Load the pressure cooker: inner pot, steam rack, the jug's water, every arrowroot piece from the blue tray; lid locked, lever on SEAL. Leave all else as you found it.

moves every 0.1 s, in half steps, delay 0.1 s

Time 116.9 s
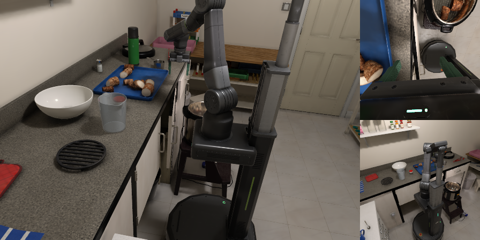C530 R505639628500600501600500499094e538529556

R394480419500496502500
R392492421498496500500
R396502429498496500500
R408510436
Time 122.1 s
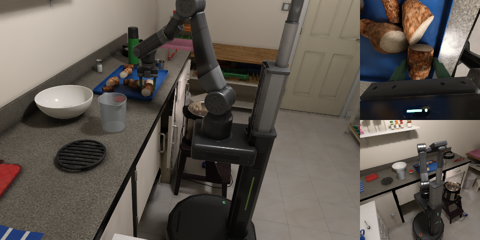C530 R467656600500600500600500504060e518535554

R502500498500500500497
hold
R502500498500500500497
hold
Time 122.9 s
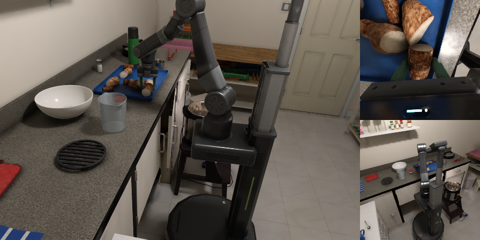C530 R467656600500600500600500504057e518535554

hold
R502474498
R502448498
R502426498
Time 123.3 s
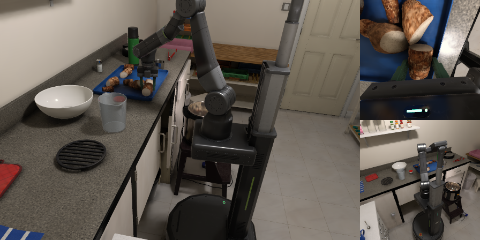C530 R467652600500600499600500504057e521533552

R504416500
R516422510
R534438524500502500500
R560456546500504500500
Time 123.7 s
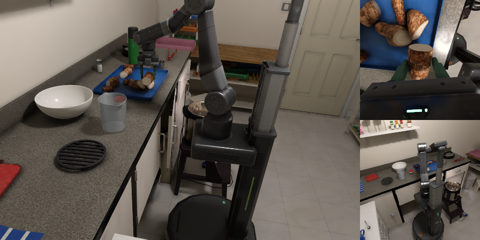C530 R470636602500600500600500504057e530529548

R582470566500504500500
R594494578500506500500
R596520582502506500500
R592540582502506500500
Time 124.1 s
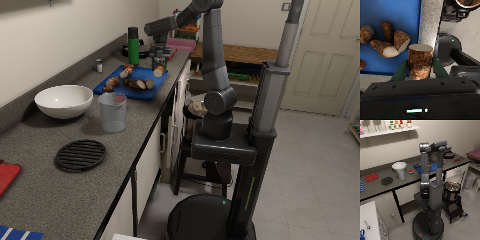C530 R488632617500600499600500500057e536529553

R586552580500506498500
R582562580500506498500
R580568580502506500500
R578570580502506500500
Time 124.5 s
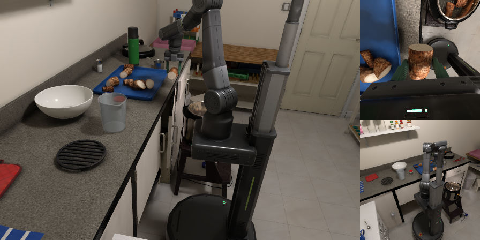C530 R506644635500600499600500495057e535533568

R578570578502506500500
R576572578502508498500
R574574578502508498500
R574576578502506500500
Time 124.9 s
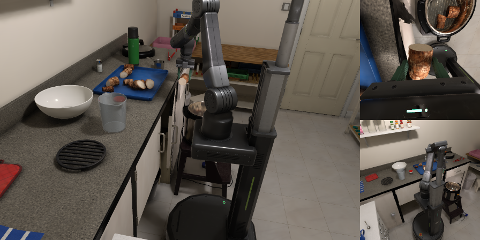C530 R523660653500600499599500490057e536542587

R574576576502506500500
R574576574500506500500
R572578576500506500500
R572580574
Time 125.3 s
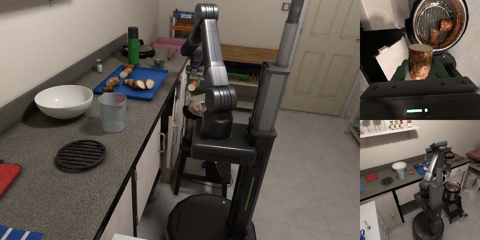C530 R540677670499600499599500485057e541556606

R572582572502504498500
R568586570502506498500
R564590566502506500500
R556594558
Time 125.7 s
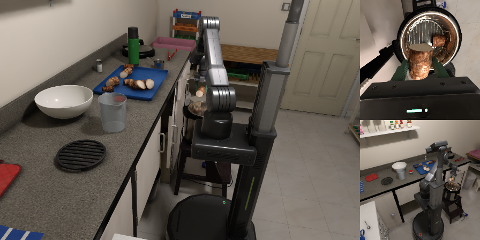C530 R555696686500600499598500481057e549575622

R546594548502502500500
R526594528
R510592510
R500592500
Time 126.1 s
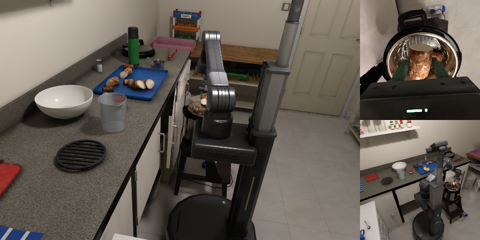C530 R564716695499600499598500480057e552594631

R498594498
R498590498
R498580498
R498560498
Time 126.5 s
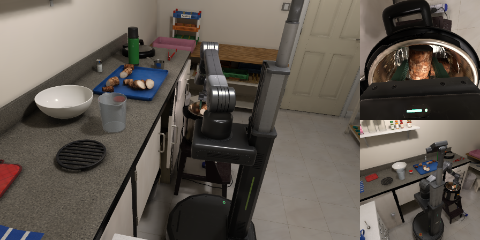C530 R564737695500600500598500480057e552610636

R498544498
R500532498
R500528498500502500512
R500516498
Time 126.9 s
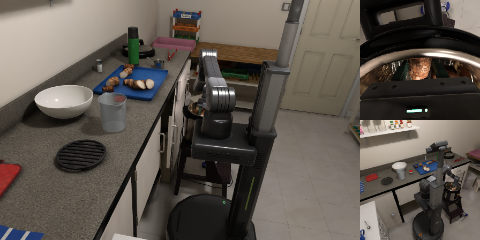C530 R564747695500600500598500480057e552617637

hold
hold
hold
hold
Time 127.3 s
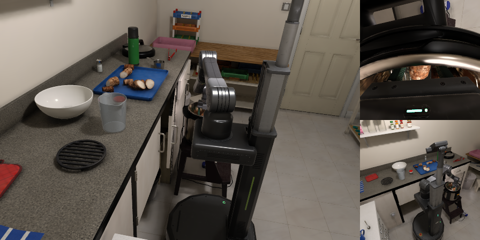C530 R564748695500600500598500479069e552618637

R500494500
R500474500
R500450498
R500422498
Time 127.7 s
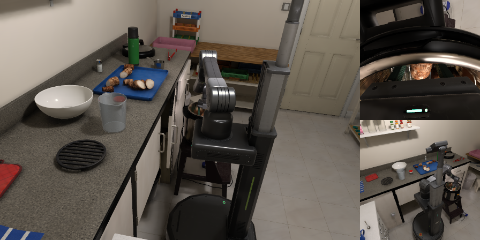C530 R564745696500600500598500479069e552613637

R498400496500498500531
R492390486500496500500
R484392474500494500500
R476402462500492500500
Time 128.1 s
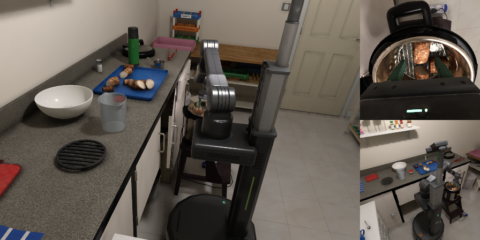C530 R563723694500600500598500481086e551592631

R474416456498492500500
R478438464498492500500
R484460476500494500500
R492480486
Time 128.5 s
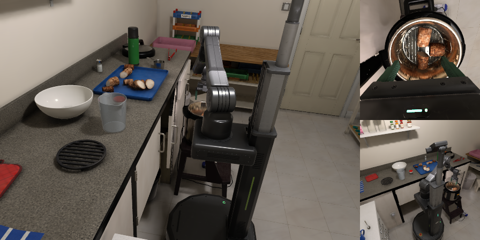C530 R558707686500600500599500487100e548578624

hold
hold
hold
R514480494
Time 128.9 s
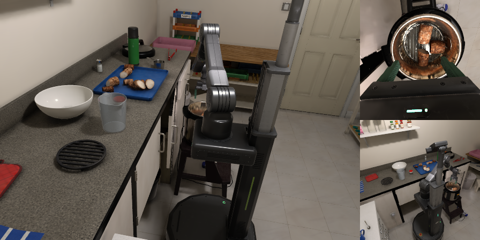C530 R557705685500600500599500488100e548577623

R532458486
R552436480
R562424476
R566420474
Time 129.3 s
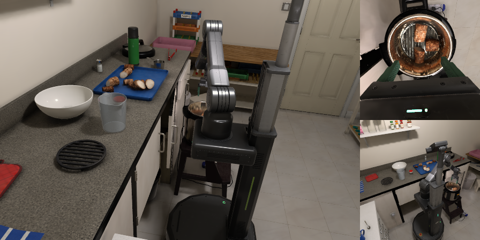C530 R566695682500600500599501488100e555567617

R562424476
R548440482
R530462488
R514482494
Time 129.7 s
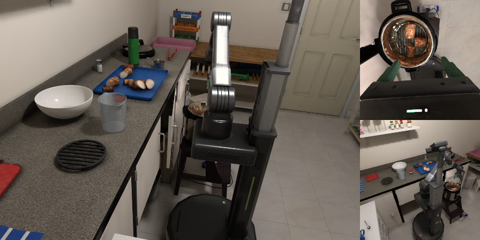C530 R578680677499600500599501488100e561559610

hold
R500498498
hold
hold
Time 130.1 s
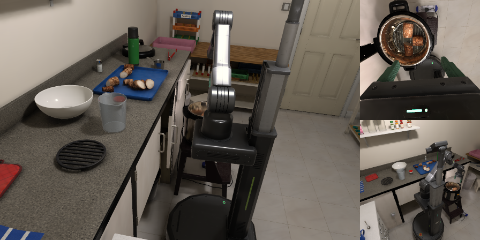C530 R579679677500600500599500488100e561558610

R498498498
R496498498
R496498498
hold
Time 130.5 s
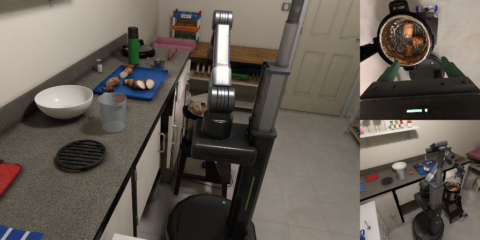C530 R579679677500600500599500488100e561558610

R498498498
hold
hold
R478486490500498500497
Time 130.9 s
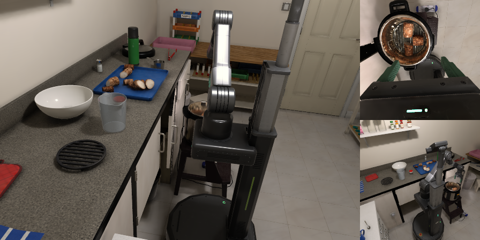C530 R578679677500600500599500488100e561558610

R454472480
R430454472500498498500
R410442464500496500500
R398436458500492500497
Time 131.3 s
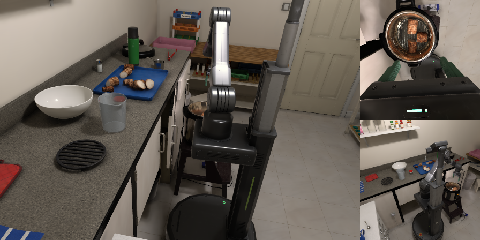C530 R567671673500600500599500489097e553550601

R392432457500492500500
R390430457500492500497
R390432457498490502500
R390434457498488502497
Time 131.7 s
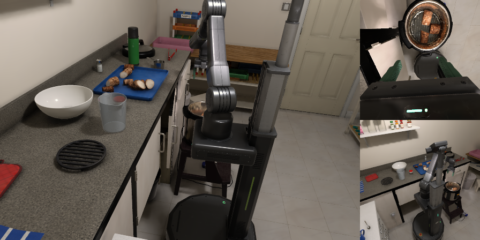C530 R543656663500600501600500496091e544541587

R390436457500488500500
R388438457500488500497
R384440457500488502500
R382450459500488502497
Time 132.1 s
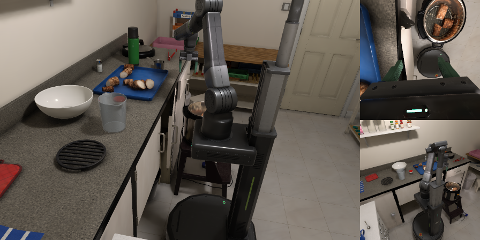C530 R518642653500600501600500505085e536536575

R380460459500488500500
R376474459498490500497
R372490459498490502500
R372506459500490502497
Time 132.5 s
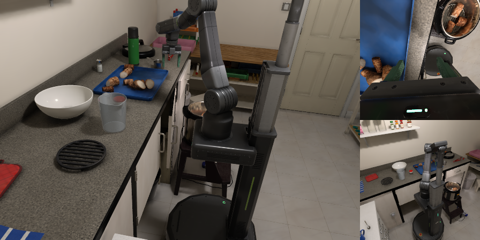C530 R491635644501600500599499514079e527536570

R374514459500492502500
R386524463500494502497
R402530468500494500500
R428524476500496500497
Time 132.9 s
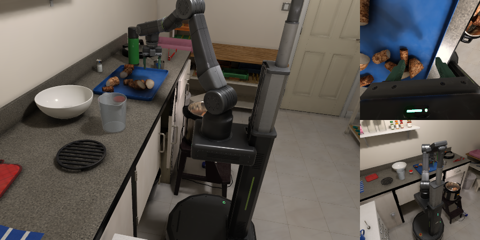C530 R464639636500600500598500520073e513542569

R452516484500498502500
R480506492500500502497
R496500496500500502500
R502498498500500502497
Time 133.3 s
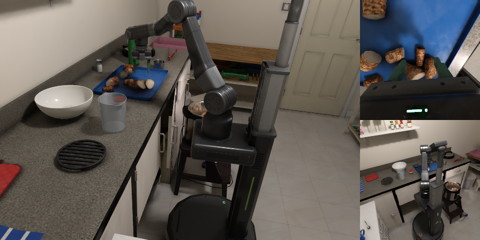C530 R455642633501600500598499521067e509544569

hold
R502498498500500500497
hold
R502500498500500500497
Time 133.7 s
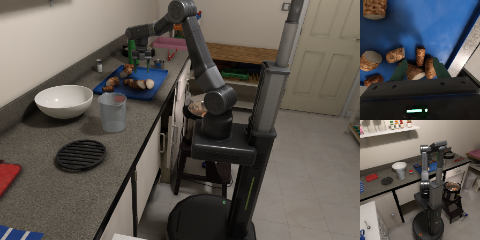C530 R454642633500600500598500521061e509544570

R504520498
R504544498
R502560496
R502566496
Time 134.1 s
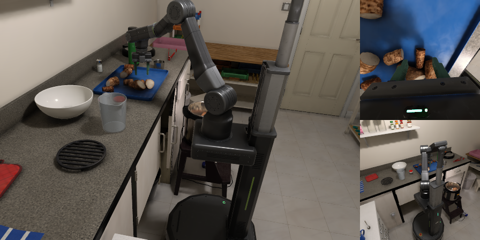C530 R455649633500600500598500521058e507547572

R502556498
R502540498500500500497
R502522496
hold
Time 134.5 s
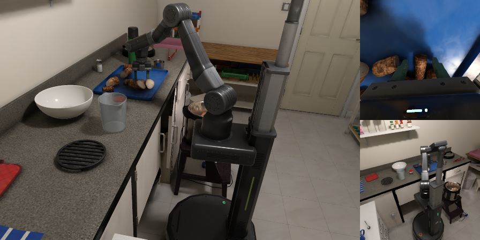C530 R455661633500600499598500521058e503550574

R502498498
R502498498500500500497
R502498498
R502498498500500502497
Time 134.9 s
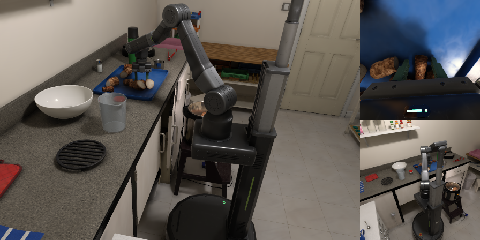C530 R455661633500600499598500521052e503550574

hold
R502496498502500500497
hold
R502498498500500500497
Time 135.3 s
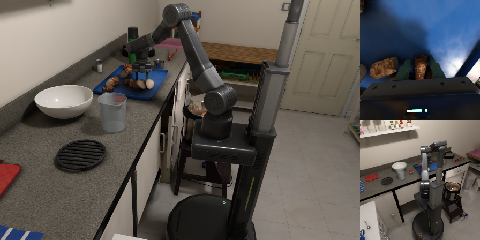C530 R455661633500600500598500521046e504550574

hold
R502498498500500500497
hold
R502498498500500500497
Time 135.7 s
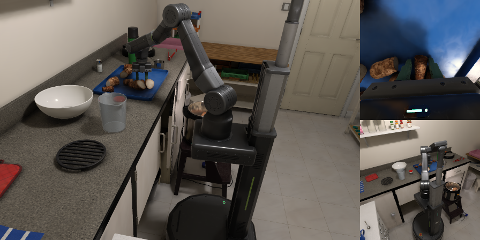C530 R455661633500600500598500521040e504550574

hold
R502498498500500500497
hold
R500498498500500500497
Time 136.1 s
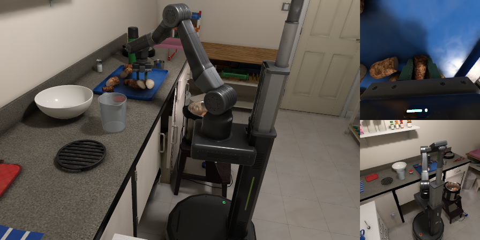C530 R455661633500600500598500521034e504550574

hold
R502498498500500500497
hold
R502498498500500500497
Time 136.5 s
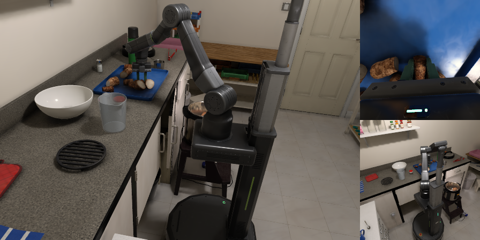C530 R455661633500600500598500521029e503550574

hold
R502498498502500500497
hold
R502498496500500500497
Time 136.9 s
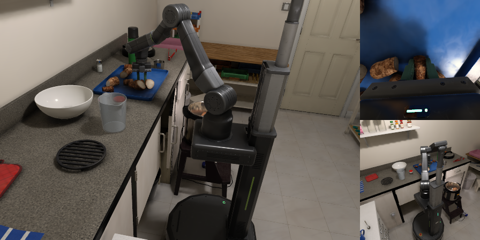C530 R455661633500600500598500521027e504550574

hold
R502498498500500502497
hold
hold
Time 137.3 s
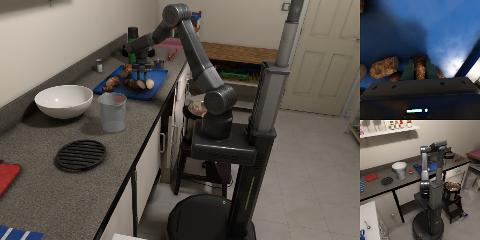C530 R455661633500600500598500521026e504550574

hold
hold
hold
R504498498
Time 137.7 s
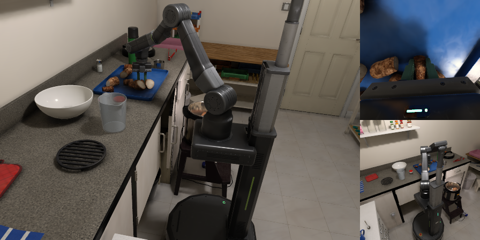C530 R455661633500600500598500521026e504550574

hold
hold
hold
R500476504
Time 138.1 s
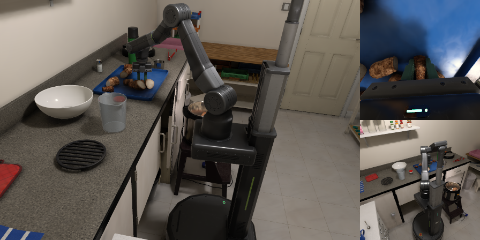C530 R455661633500600500598500521026e504550574

R500450512
R498430518
R500422520
R514430522500502500500
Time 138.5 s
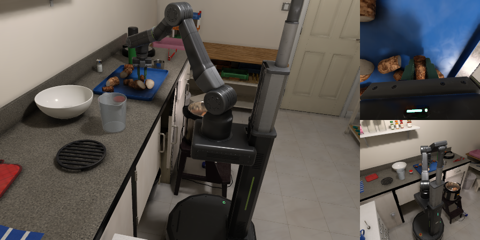C530 R454650636499600500598501521026e507547573

R534442524500504500500
R566452530500508502500
R594460536500512504500
R614474537500516506500
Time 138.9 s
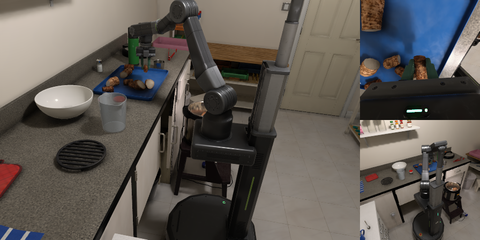C530 R465638643498600500599502516026e517542573

R620490537500518506500
R620508537500518506500
R618524539500518506500
R612544539500520504500
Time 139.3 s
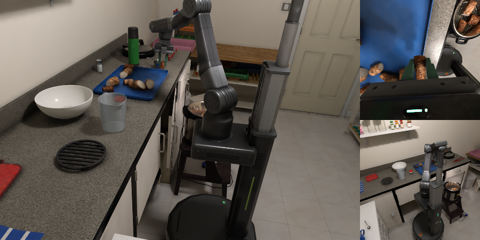C530 R491637652493600500600507503026e529538576

R602560540500520504500
R594574540500520506500
R588582540502520506500
R580588542502518504500
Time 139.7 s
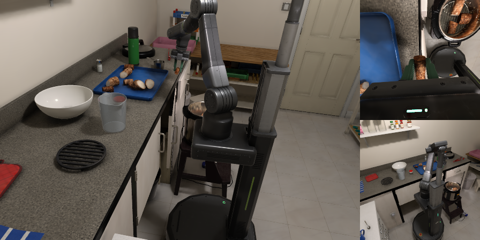C530 R513652662489599501599512487026e536543587

R574590542502518504500
R570596544502520506500
R566598544502518506500
R560602544502516506500
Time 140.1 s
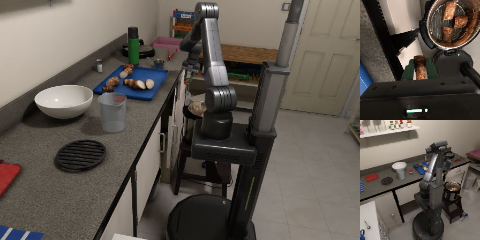C530 R530673672485599504595516473026e541554603

R556604542502518504500
R554606542504516504500
R548608540504514504500
R544610536502512502500
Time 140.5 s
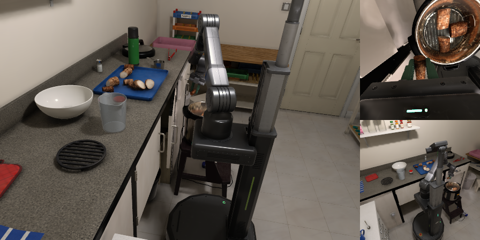C530 R542697682481598507590520462026e547571619

R536610530502510502500
R522604518502506502500
R508596506502504502500
R500592500
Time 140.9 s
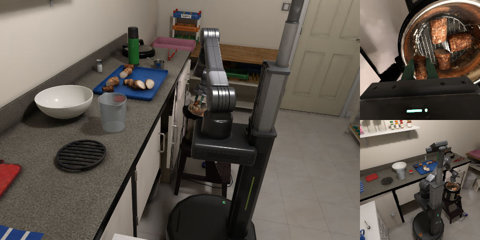C530 R549721688480598509587522456026e550590630

R500590498
R500586500
R500578498
R500560498
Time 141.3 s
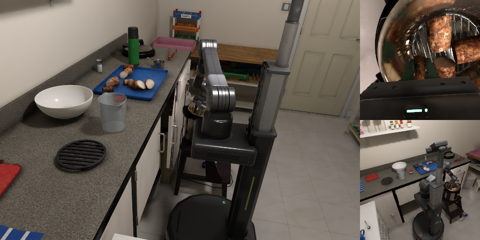C530 R549741688480598509587522456026e549606635

R500542498
R500532498
R500526498500500500512
R500514498
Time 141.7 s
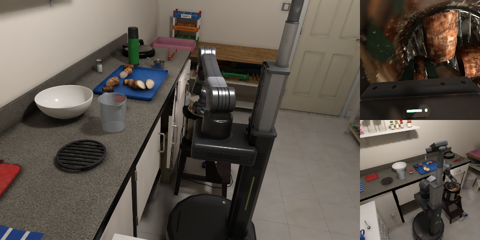C530 R549751688480598509587522456026e549614637

hold
hold
R500496498
R504476498
